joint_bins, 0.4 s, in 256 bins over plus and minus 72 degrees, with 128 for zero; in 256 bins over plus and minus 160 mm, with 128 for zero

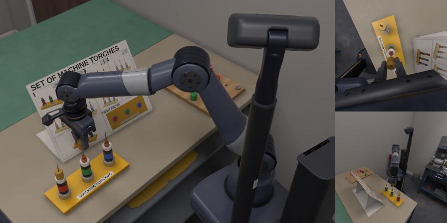R joints -52 39 59 0 81 -52, 388 427 191, 0 0 -100, 97 24 0, 24. Torso joints 520. Base. Camera -514 693 1147, 62 -40 -67, -54 -84 0

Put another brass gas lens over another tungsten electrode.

128 130 131 128 124 128 0 128 128 128 128
